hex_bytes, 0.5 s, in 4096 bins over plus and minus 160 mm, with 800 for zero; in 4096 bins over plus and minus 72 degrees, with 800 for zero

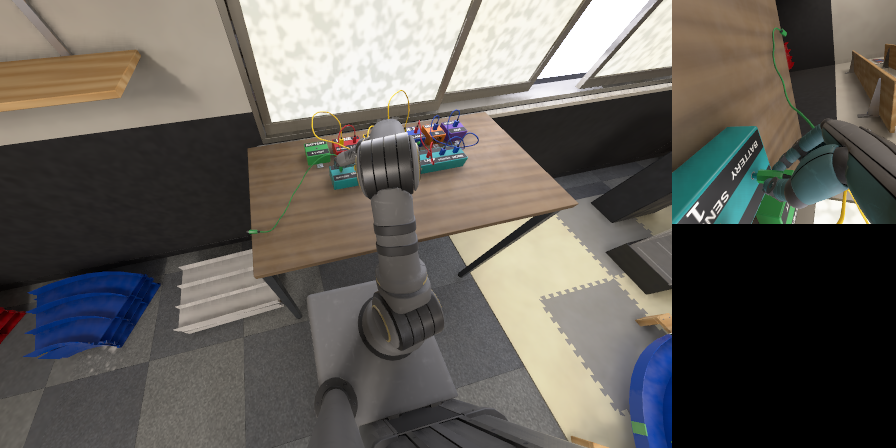R 18 552 581, -17 84 52, -97 -5 -23, 2, tips 13 29 104, 14 49 105, 6 38 53. Base. Camera 625, 0 85 53, 100 0 0

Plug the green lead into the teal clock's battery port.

81B7E88267E9802822FFF800800800800800800800800800800800800
